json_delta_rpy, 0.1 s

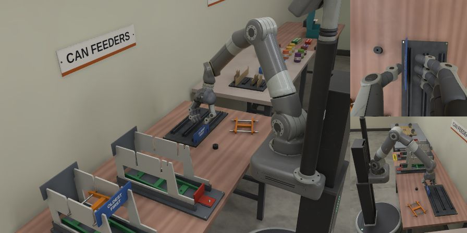R 561 -136 919, 10 27 -96, 99 3 11, 28, tips 0 -27 175, 30 25 178, 0 25 178, -30 24 177. Base. Camera -256 1161 1748, 54 -70 -46, -81 -58 -7

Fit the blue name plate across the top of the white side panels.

{"arm": {"grip": 0.15, "thumb": {"thumb_x": 0.0, "thumb_y": 3.2, "thumb_z": 0.1}, "index": {"index_x": 0.0, "index_y": -3.1, "index_z": 0.1}, "middle": {"middle_x": 0.0, "middle_y": -3.5, "middle_z": 0.1}, "ring": {"ring_x": 0.0, "ring_y": -3.1, "ring_z": 0.1}}}
